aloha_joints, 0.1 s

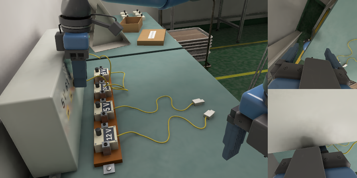R joints 1 33 70 -2 -96 18, 654 -237 120, 13 -4 -99, -34 -94 0, 31. L joints -8 15 95 0 -111 8, 517 155 102, 0 0 -100, 0 -100 0, 94. Torso joints 805. Base. Camera 742 222 365, -38 -75 -54, -87 49 -7
[-0.139, 0.264, 1.665, 0.000, -1.929, 0.139, 1.00, 0.022, 0.575, 1.228, -0.041, -1.677, 0.317, 0.33, 0.805, 0.000, 0.000, 0.000]

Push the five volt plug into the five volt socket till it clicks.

[-0.139, 0.263, 1.666, 0.000, -1.930, 0.139, 1.00, 0.015, 0.543, 1.304, -0.041, -1.721, 0.313, 0.33, 0.805, 0.000, 0.000, 0.000]
